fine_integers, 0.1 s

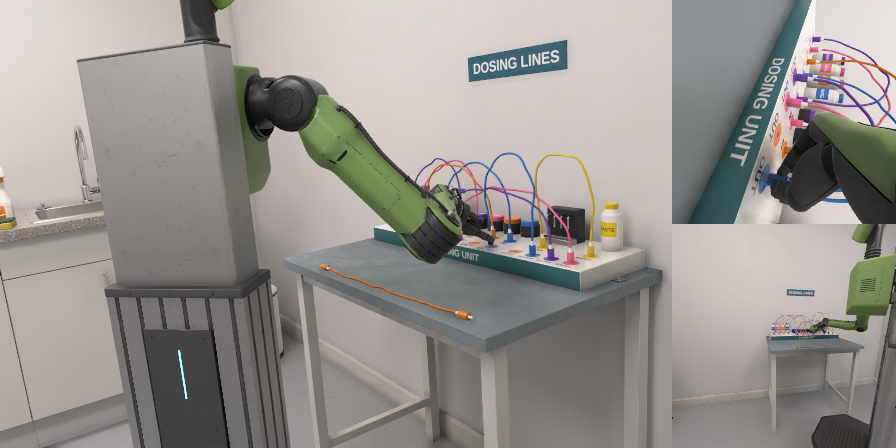R 523 -475 869, 32 -76 -56, 92 39 -1, 0, tips 16 36 124, 16 58 126, 7 45 63, -10 43 56. Base. Camera -928 -541 1220, 93 30 -19, 29 -95 -9
52297,-47478,86909,12347,18832,-6686,8,1585,3634,12351,1572,5825,12555,669,4459,6250,-1038,4307,5568,0,0,0

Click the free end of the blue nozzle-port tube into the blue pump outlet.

52269,-47485,86851,12423,18878,-6793,24,1700,4078,12204,1672,5274,12355,648,4475,6305,-1034,4229,5633,5,0,1
